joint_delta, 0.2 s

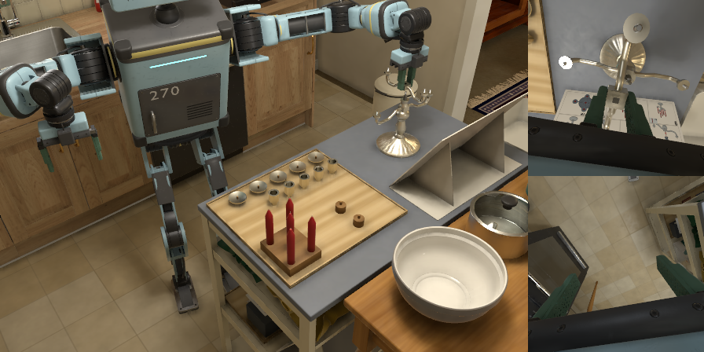R joints 134 72 -95 121 -74 101 -129, 379 -346 290, 0 0 -100, 0 100 0, 110. L joints 129 92 -94 83 87 -105 -1, 350 665 252, 0 0 -100, -16 99 0, 26. Torso joints 460. Base. Camera 1551 -259 1077, -73 26 -63, 37 93 -4

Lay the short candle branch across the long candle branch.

R500500500500500500500500 L491505496505501515511475 B500500500
